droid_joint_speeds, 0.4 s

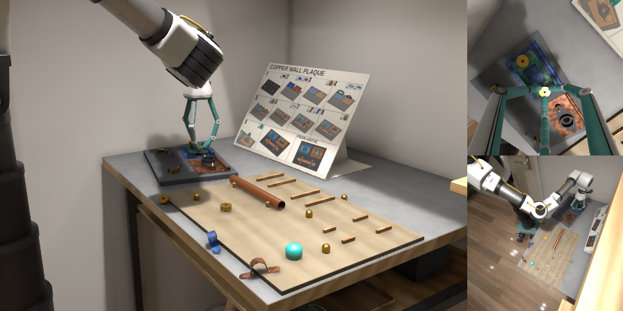R joints 51 11 -68 81 50 -94 152, 581 19 46, 0 1 -100, -3 -100 -1, 19, tips 0 -16 199, 13 7 199, -15 8 199. Torso joints 479. Base. Camera -274 -927 406, 69 66 -29, 69 -73 -1

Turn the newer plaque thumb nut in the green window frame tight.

[-0.01, 0.00, 0.02, 0.02, -0.03, -0.02, 0.13, 0.87, 0.000, -0.029, 0.008, 0.040, 0.014, 0.011, -0.038, 0.027, 0.013, 0.000, 0.000, 0.000, 0.000]
